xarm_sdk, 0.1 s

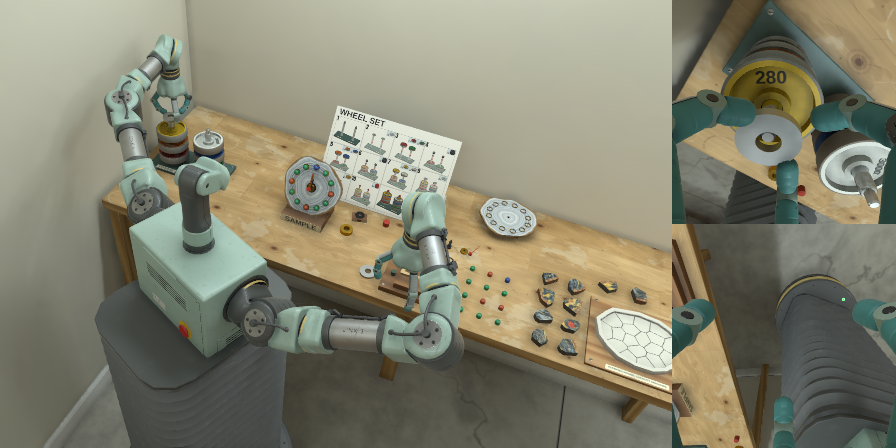R 353 -332 311, 0 1 -100, -99 17 0, 110, tips 0 -63 147, 54 31 147, -54 31 147. L 415 689 188, -2 -1 -100, 100 7 -2, 47, tips 0 30 135, 30 -13 135, -30 -14 136. Base. Camera -492 -802 1409, 55 46 -70, 70 -71 10
right.set_servo_cartesian([353.5, -331.6, 311.2, 179.8, 0.3, -99.8])
right.set_gripper_position(656)
right.move_thumb(0.0, -63.1, 146.8)
right.move_index(54.4, 31.4, 146.7)
right.move_middle(-54.3, 31.1, 146.7)
left.set_servo_cartesian([415.4, 689.0, 187.5, -179.0, 0.4, 94.1])
left.set_gripper_position(283)
left.move_thumb(0.0, 29.5, 135.5)
left.move_index(29.7, -13.3, 134.9)
left.move_middle(-29.9, -14.0, 135.6)
base.move(0.0, 0.0, 0.0)

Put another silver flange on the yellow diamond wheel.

right.set_servo_cartesian([352.4, -331.5, 311.7, 179.9, 0.4, -99.8])
right.set_gripper_position(658)
right.move_thumb(0.0, -64.1, 146.8)
right.move_index(55.1, 31.8, 146.6)
right.move_middle(-54.6, 31.8, 146.6)
left.set_servo_cartesian([415.3, 690.2, 172.8, -179.0, 0.5, 94.1])
left.set_gripper_position(196)
left.move_index(20.5, -12.3, 132.8)
left.move_middle(-20.8, -12.4, 133.0)
